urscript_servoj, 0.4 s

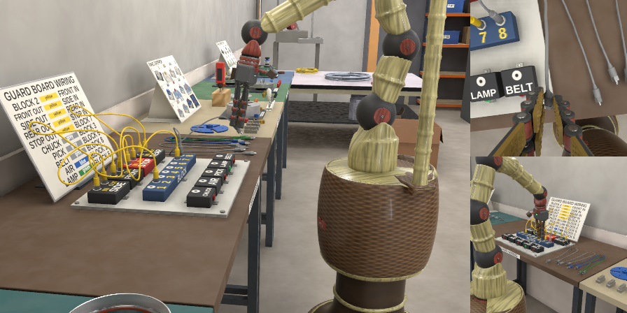R joints 9 -17 29 108 4 50 17, 479 -57 998, 18 2 -98, -48 -87 -11, 12. Torso joints 88. Base. Camera 851 1497 1322, -22 -94 -27, -97 23 1
servoj([0.1607, -0.2897, 0.4981, 1.8889, 0.0713, 0.8662, 0.3046])
rq_move(231)
set_torso([0.088])
set_base([0.000, 0.000, 0.0000])

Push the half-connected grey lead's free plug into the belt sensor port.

servoj([-0.0259, -0.4302, 0.5512, 1.9911, -0.3002, 0.6143, 0.7305])
rq_move(255)
